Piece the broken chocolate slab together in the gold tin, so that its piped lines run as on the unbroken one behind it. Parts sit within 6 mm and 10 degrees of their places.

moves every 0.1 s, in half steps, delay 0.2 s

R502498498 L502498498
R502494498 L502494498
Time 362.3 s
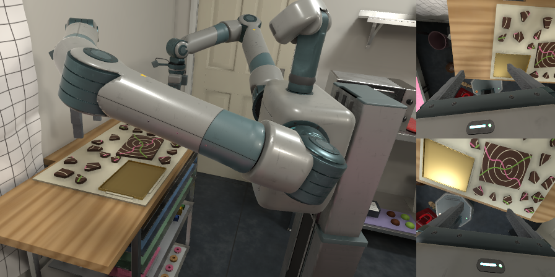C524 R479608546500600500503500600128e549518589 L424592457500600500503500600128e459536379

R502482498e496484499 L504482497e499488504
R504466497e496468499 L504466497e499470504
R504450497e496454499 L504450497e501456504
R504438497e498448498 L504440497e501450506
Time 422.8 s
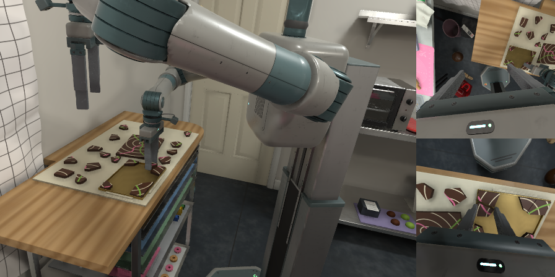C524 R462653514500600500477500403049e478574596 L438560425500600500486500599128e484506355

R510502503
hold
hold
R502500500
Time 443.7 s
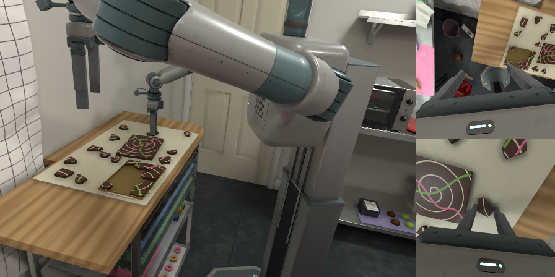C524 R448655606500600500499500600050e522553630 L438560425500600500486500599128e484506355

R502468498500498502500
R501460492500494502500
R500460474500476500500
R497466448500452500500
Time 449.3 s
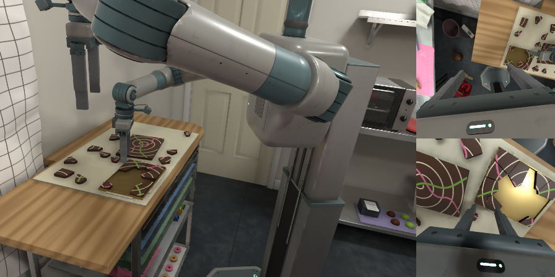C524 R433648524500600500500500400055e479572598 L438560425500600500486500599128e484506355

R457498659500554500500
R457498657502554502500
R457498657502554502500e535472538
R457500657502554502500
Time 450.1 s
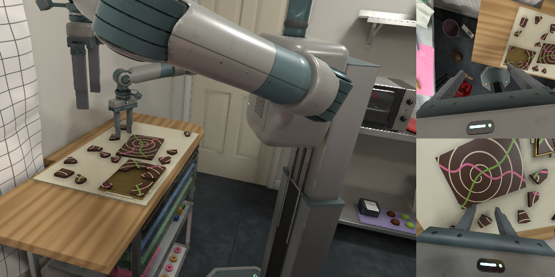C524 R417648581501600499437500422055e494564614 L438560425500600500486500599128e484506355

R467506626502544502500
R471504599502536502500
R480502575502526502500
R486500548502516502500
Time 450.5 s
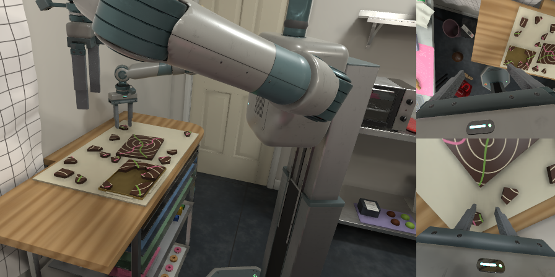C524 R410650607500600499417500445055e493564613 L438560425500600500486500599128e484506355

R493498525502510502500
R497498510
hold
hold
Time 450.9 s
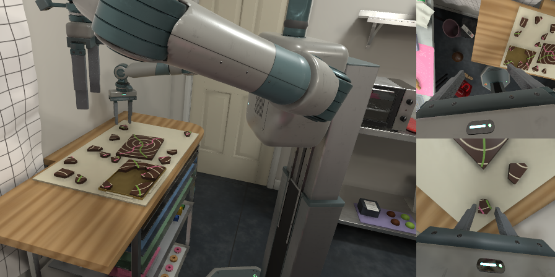C524 R407650616500600499411500454055e491565612 L438560425500600500486500599128e484506355

hold
R502506498
R502514498
R504520497
R504518497
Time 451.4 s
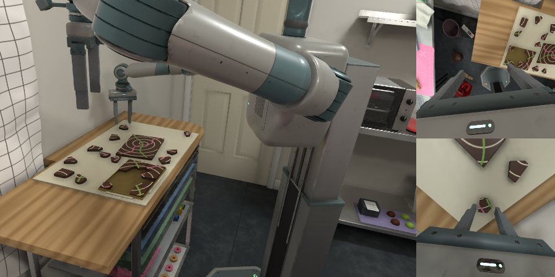C524 R407652616500600500411500454055e491565611 L438560425500600500486500599128e484506355

R502514498
R502508498
hold
hold
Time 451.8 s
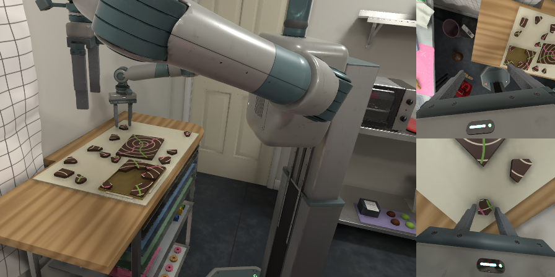C524 R407655616500600500411500454055e490567611 L438560425500600500486500599128e484506355

hold
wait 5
R504496497500500500484
hold
hold
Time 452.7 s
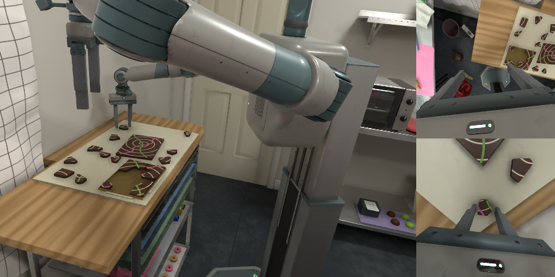C524 R407655616500600500411500454053e490567611 L438560425500600500486500599128e484506355

R502496498
R502492498500500500495
R502484498
R504472497e494486501
R503462495e497480505
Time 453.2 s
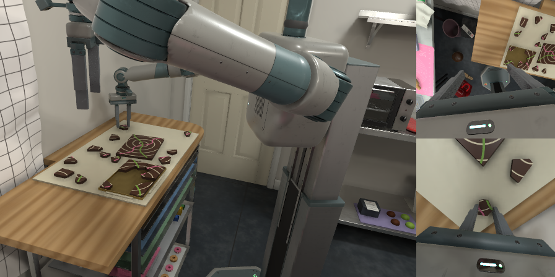C524 R407654616500600500411500454043e490567611 L438560425500600500486500599128e484506355

R510458483500506500500
R521460459500514500500
R534470425500524500500
R548482393500532500500
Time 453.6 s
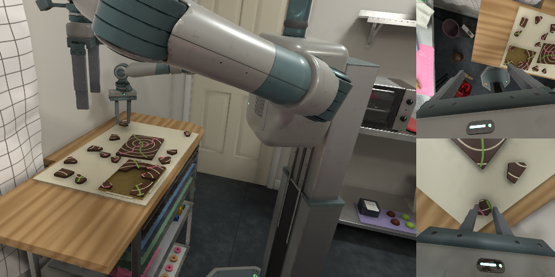C524 R409647611500600500409500459043e492563614 L438560425500600500486500599128e484506355

R555492369500538498500
R559496359498542498500
R561498356498544498500
R563498356498546498500
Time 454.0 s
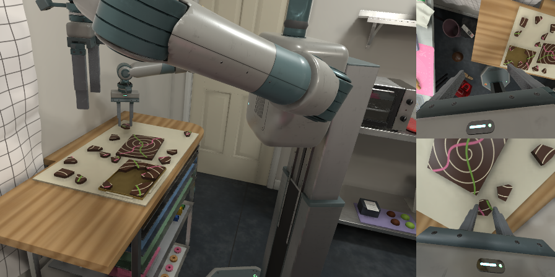C524 R417646592500600501402500478043e497562617 L438559425500600500486500599128e484506355

R563500356498546498500e486516486
R563500354498544500500
R563500354498544500500
R563502354498544498500
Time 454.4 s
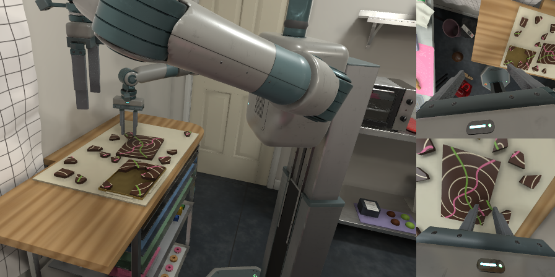C524 R428646566499600501400499507043e496565616 L438559425500600500486500599128e484506355

R561504354498544498500
R561506356500544498500
R559506359500544498500
R560506361500544500500e448554426
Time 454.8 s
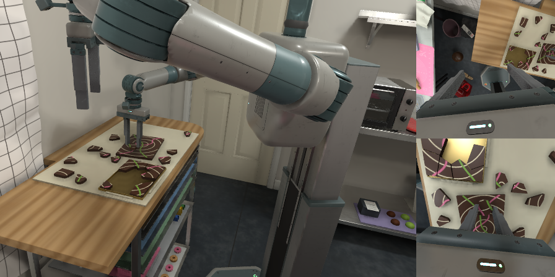C524 R440648537500600500407500537043e490573608 L438560425500600500486500599128e484506355

R555506371500540500500e452552426
R551506386500536500500e458548427
R542504408498530498500
R531502431498522498500
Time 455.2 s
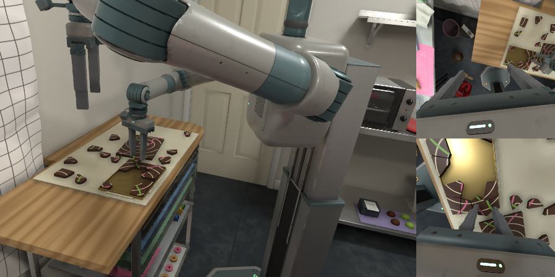C524 R450649515500600501419499558043e481582595 L438560425500600500486500599128e484506355

R520500455500514500500
R513500474500508500500
R508498487
R503498495
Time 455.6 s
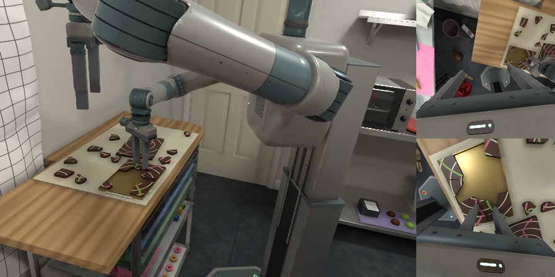C524 R453649507500600500424500565043e478587588 L438560425500600500486500599128e484506355

hold
hold
R502498500
hold
R502500502
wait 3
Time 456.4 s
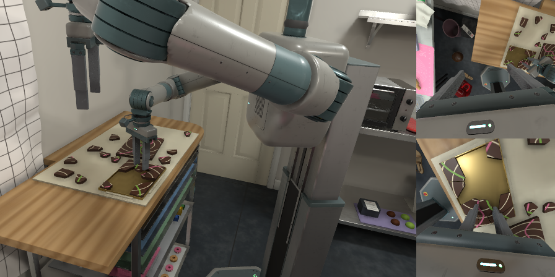C524 R453650506500600500424500565043e478587587 L438560425500600500486500599128e484506355

R502502500
R502506500500502502500
R502510500
R502512500
R502512500500500500500
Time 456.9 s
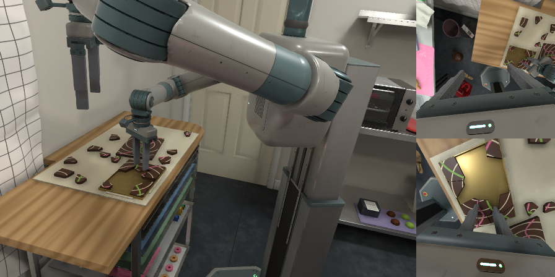C524 R453651507500600500425500566043e479588587 L438560425500600500486500599128e484506355

R504510499
R504508499
R506504501
R509502505
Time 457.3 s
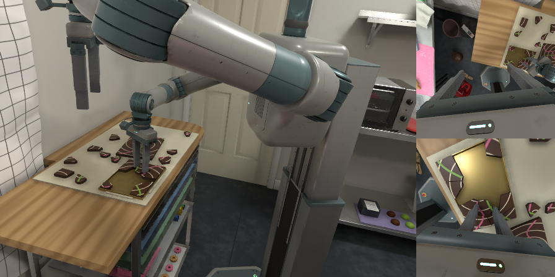C524 R453653507500600500425500566043e479589587 L438560425500600500486500599128e484506355

R509500505
R509500505
hold
hold
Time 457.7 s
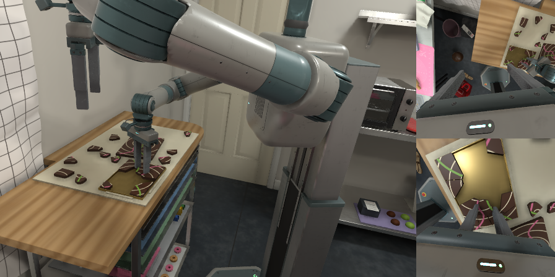C524 R454654507500600500425500566043e480589588 L438560425500600500486500599128e484506355

hold
R502498500500500500516
hold
hold
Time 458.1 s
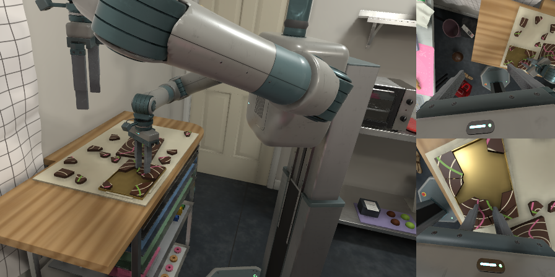C524 R454654508500600500425500566057e480589589 L438560425500600500486500599128e484506355

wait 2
R502490500
R504482501500502500500
R510472515500514500500
R521470534500528500500
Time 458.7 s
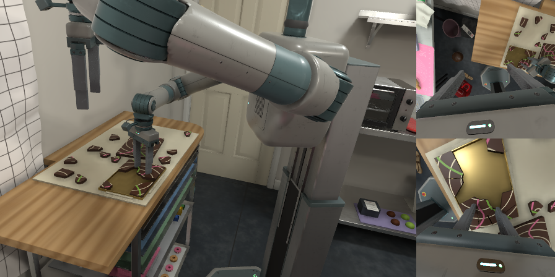C524 R455653508500600500425500566059e480588589 L438560425500600500486500599128e484506355

R535476566500556500500
R551486596500578500500
R562494617500596500500
R565498624500602500500
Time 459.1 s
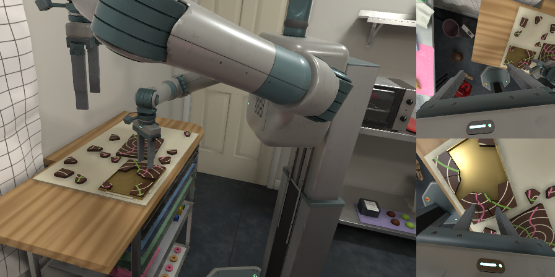C524 R459649516500600500442500582059e487586599 L438560425500600500486500599128e484506355

R565500624500604500500
R563502621500602500500
R557504607500592498500
R551506592500578498500
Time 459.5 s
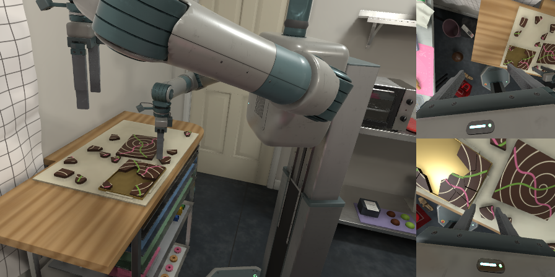C524 R470649538499600500502500600059e507576618 L438559425500600500486500599128e484506355

R540506571500560500500
R529504551502544500500
R518502530502526500500
R510502515500514500500
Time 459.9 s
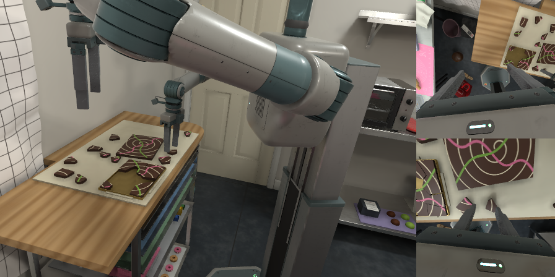C524 R479650555500600500550500587059e520564627 L438559425500600500486500599128e484506355

R505500505500506500500
hold
hold
hold
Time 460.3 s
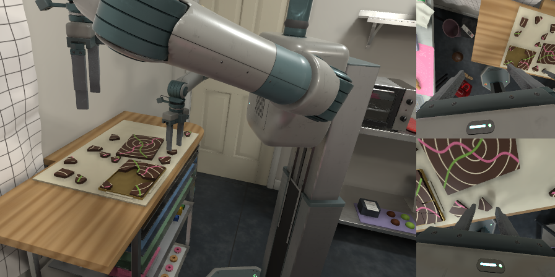C524 R480651557500600500555500583059e522562628 L438560425500600500485500599128e484506355

R502506498
R502516500
R504522499
R504520499
R502516498
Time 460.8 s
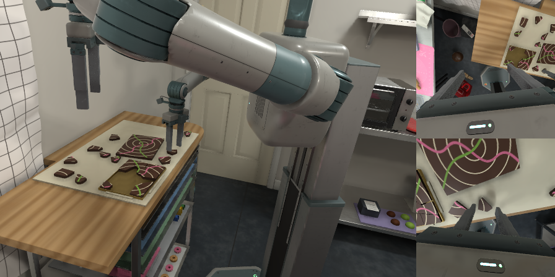C524 R480652558500600500555500583059e522563628 L438560425500600500486500599128e484506355

R502510498
hold
hold
hold
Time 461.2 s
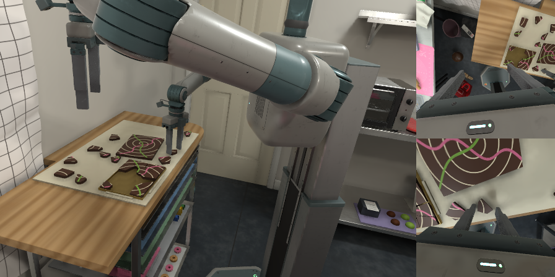C524 R480656558500600500555500583059e522565628 L438560425500600500486500599128e484506355

R502498500500500500484
hold
hold
R502498498
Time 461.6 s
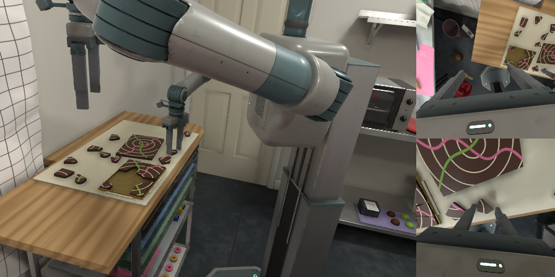C524 R480656558500600500555500583045e522565628 L438560425500600500486500599128e484506355

R502496498500500500496
R502490498
R502480498
R502470498
R499462492500498500500
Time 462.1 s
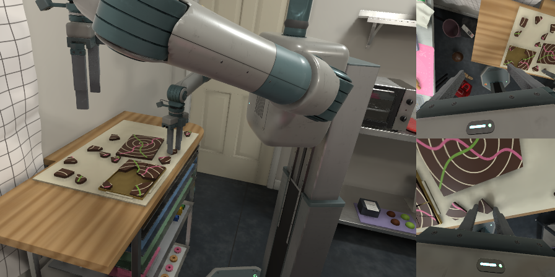C524 R480654558500600500555500583045e522564628 L438560425500600500486500599128e484506355

R486462474500492500500e472506490
R469468452500482500500e452538472
R449480420500472500500e424574448
R432490398500462500500e400594421
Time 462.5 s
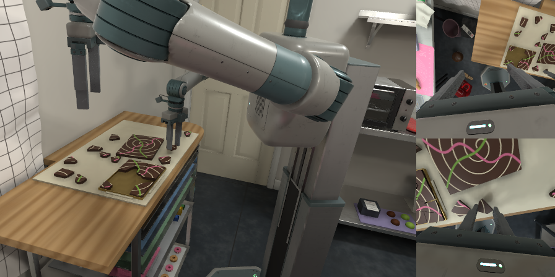C524 R477648554500600500551500586045e518565626 L438559425500600500486500599128e484506355

R422496384500458500500
R419498378500456502500
R421500380500456502500
R426504383500458502500
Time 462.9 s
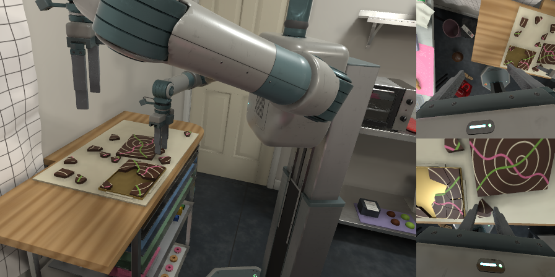C524 R464647534501600500529500596045e500581611 L438560425500600500486500599128e484506355

R433506394500462502500
R441508409500466502500
R454508430500474502500
R467506450500482502500
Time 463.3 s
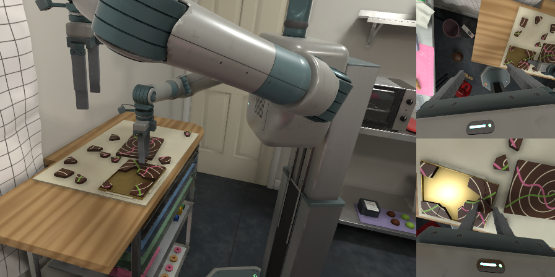C524 R451649515501600500504500600045e484589592 L438560425500600500486500599128e484506355

R482504470500490502500
R492500485498494502500
hold
hold
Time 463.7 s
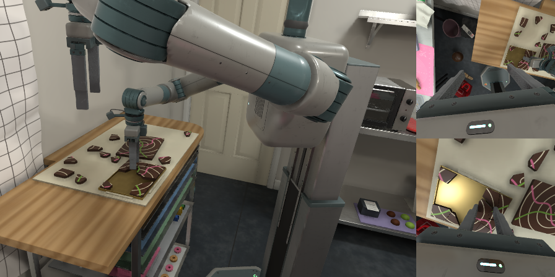C524 R446650508500600501495499600045e479591585 L438560425500600500486500599128e484506355

R502498500
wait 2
R502502498
R502506498500498500500
R504510499
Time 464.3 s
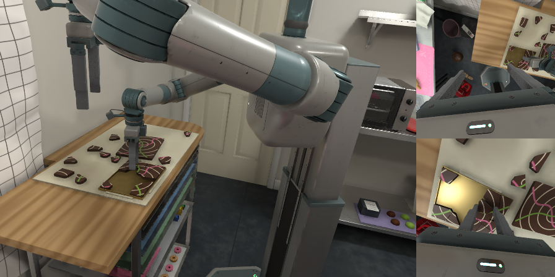C524 R446650508500600500495500600045e479591585 L438560425500600500486500599128e484506355

R502512500
R502512500
R502510500
R502506502
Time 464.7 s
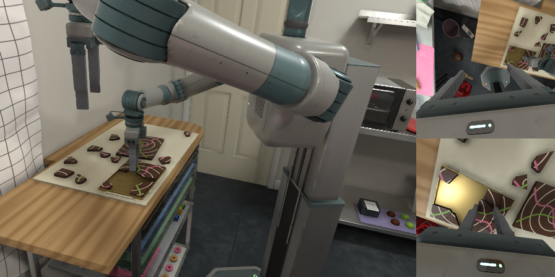C524 R446652508500600500494500600045e480592585 L438560425500600500486500599128e484506355

R503504506
R503502508
hold
hold
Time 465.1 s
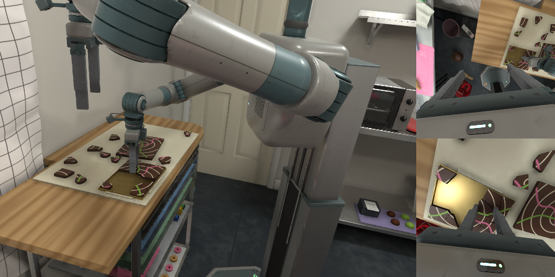C524 R446654508500600500494500600045e480592586 L438560425500600500486500599128e484506355

hold
R502498500502500500510
hold
hold
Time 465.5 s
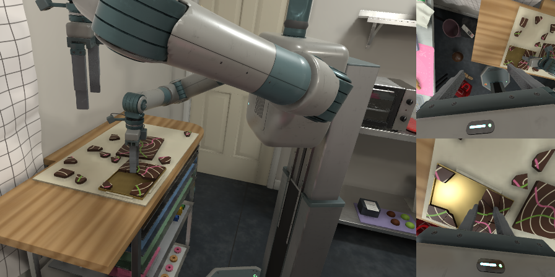C524 R446654509500600500494500600047e481592586 L438560425500600500486500599128e484506355

hold
R502496500
R502490500
R498480498
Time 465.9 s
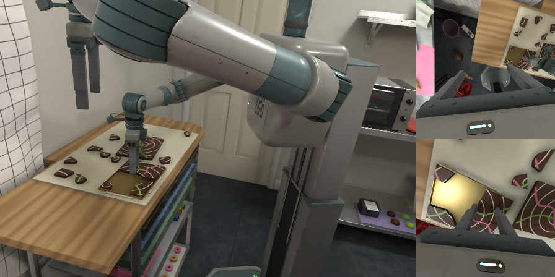C524 R446654509500600501494499600055e480592586 L438560425500600500486500599128e484506355

R483472494500504500500
R460468487500508500500
R422476476500514500500
R388486467500518500500e447484435
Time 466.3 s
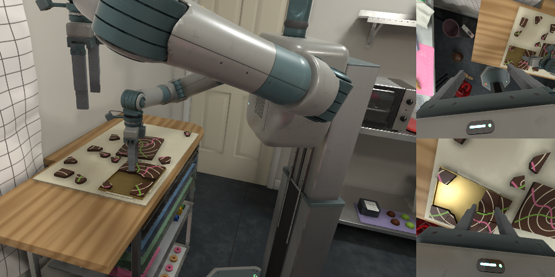C524 R441649508500600501497499600055e478591584 L438559425500600500486500599128e484506355

R363492458500524500500e438482416
R351496456500526502500
R351500456500526502500
R355502459500524502500
